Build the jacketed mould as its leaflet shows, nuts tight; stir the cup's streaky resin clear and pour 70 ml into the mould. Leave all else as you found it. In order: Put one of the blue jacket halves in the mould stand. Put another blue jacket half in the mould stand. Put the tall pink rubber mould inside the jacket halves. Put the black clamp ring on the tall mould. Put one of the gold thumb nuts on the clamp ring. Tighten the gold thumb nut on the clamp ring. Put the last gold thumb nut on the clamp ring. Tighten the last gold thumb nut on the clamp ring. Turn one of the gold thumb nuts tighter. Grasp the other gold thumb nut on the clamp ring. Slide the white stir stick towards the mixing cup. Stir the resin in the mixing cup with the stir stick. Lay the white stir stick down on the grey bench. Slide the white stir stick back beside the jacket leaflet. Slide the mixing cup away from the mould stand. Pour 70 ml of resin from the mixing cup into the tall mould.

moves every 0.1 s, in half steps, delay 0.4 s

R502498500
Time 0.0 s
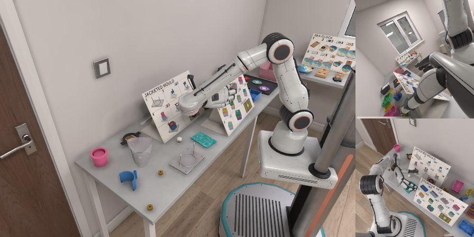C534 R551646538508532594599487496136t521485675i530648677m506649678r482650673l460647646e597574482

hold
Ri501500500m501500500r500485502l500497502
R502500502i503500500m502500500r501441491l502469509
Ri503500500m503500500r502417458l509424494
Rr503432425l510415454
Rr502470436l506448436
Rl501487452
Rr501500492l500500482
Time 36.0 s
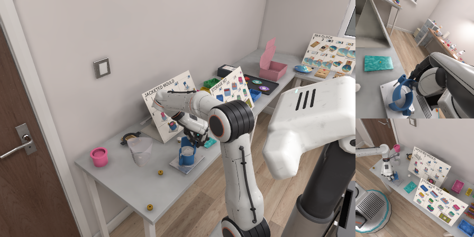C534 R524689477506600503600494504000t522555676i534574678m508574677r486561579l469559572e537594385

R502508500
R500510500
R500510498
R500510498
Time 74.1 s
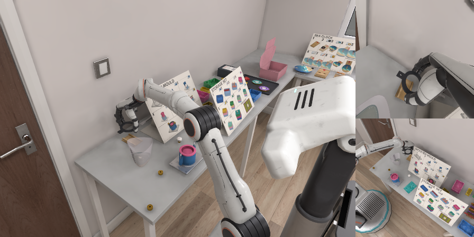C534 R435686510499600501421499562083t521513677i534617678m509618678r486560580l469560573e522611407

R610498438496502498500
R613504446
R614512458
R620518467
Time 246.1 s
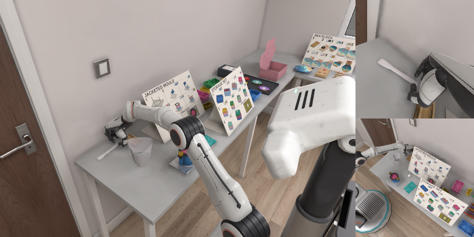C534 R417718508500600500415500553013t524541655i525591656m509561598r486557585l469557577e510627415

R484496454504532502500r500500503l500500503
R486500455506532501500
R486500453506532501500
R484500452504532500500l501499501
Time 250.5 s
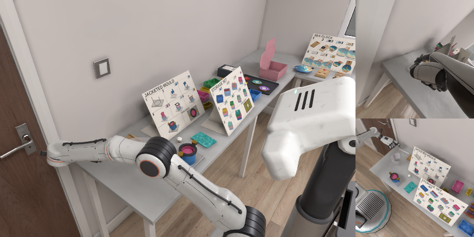C534 R400710460505598517528482594000t547613634i541658671m507557593r486553585l469552582e486625382

R498532498
R500520500
R502508502
hold
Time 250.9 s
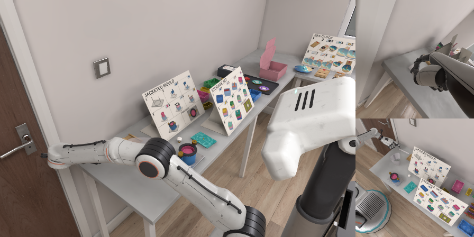C534 R400714460505598517528482594000t547611634i541656672m507558591r486554583l469553578e485627382

hold
hold
hold
R504500498
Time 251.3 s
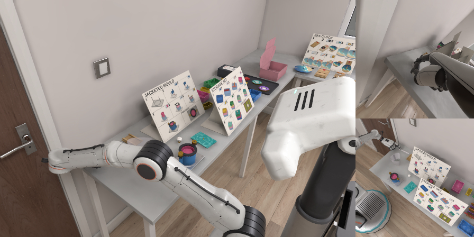C534 R399719460505598517528482594000t546611634i541656672m507558591r486554583l468553578e484629383

R504502498
R502502500
R502502500
R502502500
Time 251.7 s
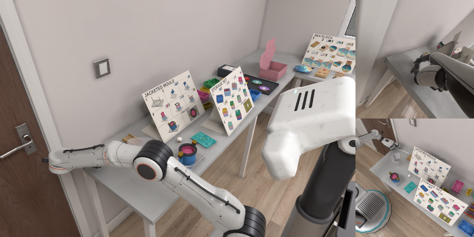C534 R399719460505598517528482594000t546611634i541656672m507558591r486554583l468553578e484629383

R500502502
R498502504i500499501
R493502507
R485502513
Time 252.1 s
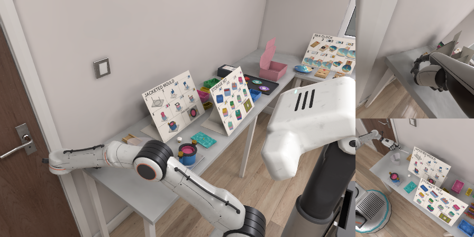C534 R399720460505598517528482594000t546611634i541656672m507558591r486554583l468553578e484629383

R480502518
R480502522
R487502527i501497501
R503502534
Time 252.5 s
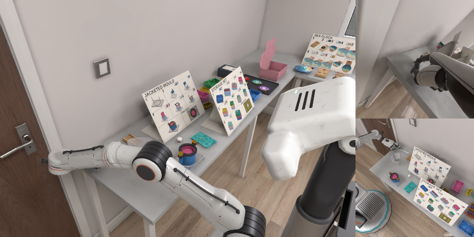C534 R398720461505598518528481594000t546611634i541658672m507558591r486554583l468553578e483630383

R518502542i501496501
R526502545
R532502547i499497501
R534502549
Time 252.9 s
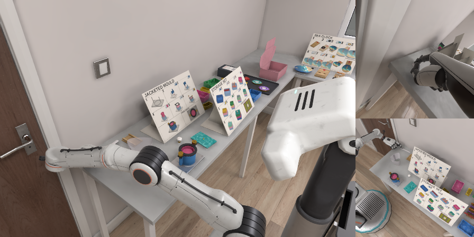C534 R394720465506598518528481594000t546611634i541657672m507558591r486554583l468553578e480637385

R537502554
R537502552i499499501
R539502554
R537502554
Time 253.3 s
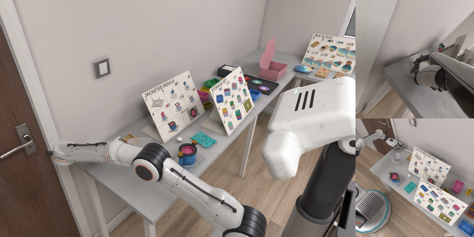C534 R398720474506598518527481594000t546611634i542655672m507557591r486554583l468553578e482636389

R537502554
R537502554
R537502554
R535502553
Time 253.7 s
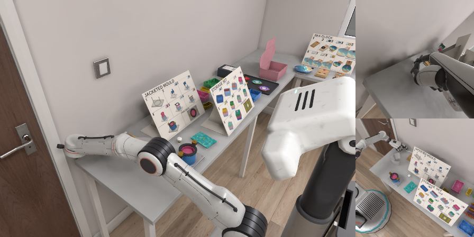C534 R405720485505598518527481594000t546611634i541656672m507557591r486554583l468553578e486634394

R537504554
R535504551
R537502554i499497501
R537502554
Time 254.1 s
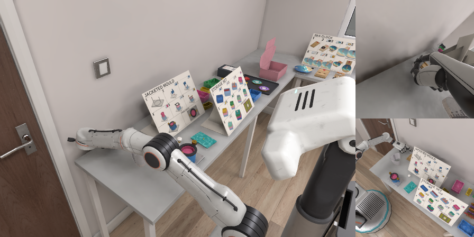C534 R413720497505598518527481594000t546611634i541656672m507557591r486554583l468553578e489634399

R539504552
R540504550
R542504550
R544502550i500499501
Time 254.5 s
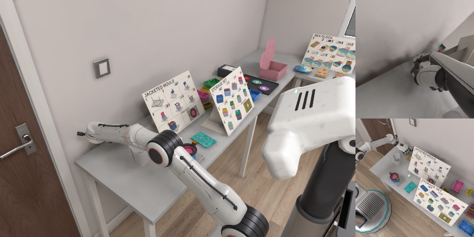C534 R419720508505598518527481594000t546611634i541656672m507557591r486554583l468553578e492635404

R542502546
R540502544
R540502542i500499500
R537504538
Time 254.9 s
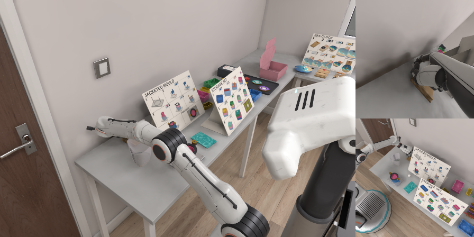C534 R427720519505598518527481594000t546611634i541655673m507557591r486554583l468553578e495636409

R535502533
R533502531i499498500
R529502529
R522502520
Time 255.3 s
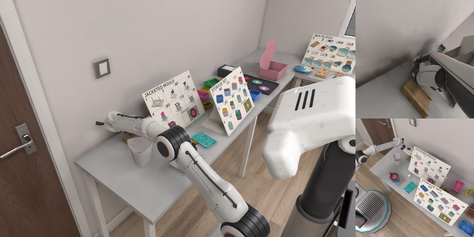C534 R435720529505598518527481594000t546611634i541656673m507557591r486554583l468553578e499637413

R515502511
R510502505i499498501
Ri499497501
hold
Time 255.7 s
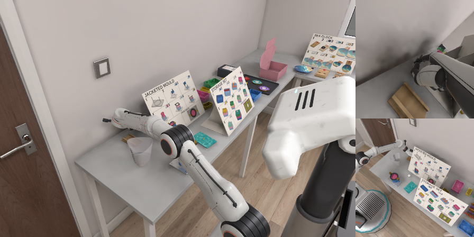C534 R442720536505598518527481594000t546611634i541656672m507557591r486554583l468553578e501638417

hold
R502492498i500497502
R500484496
R495466489496500502500i500498501
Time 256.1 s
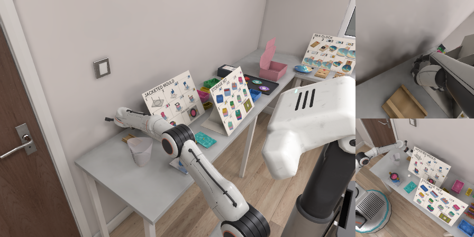C534 R444720537505598518527481594000t546611634i541656672m507557591r486554583l468553578e502638417

R484450476494498501500i500501500
R466436453490494503500i500502499
R450434429486492505500i500502499
R454428415483488510500
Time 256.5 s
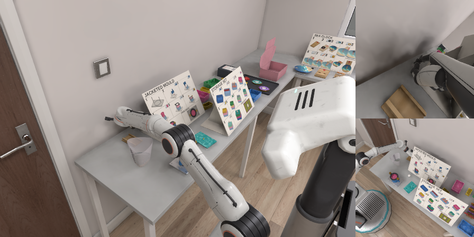C534 R444719537505598518527482594000t546611634i540654673m507557591r486554583l468553578e502637417

R472426413485486515500
R502434430492484521500
R523444444496484526500
R539452451498486526500
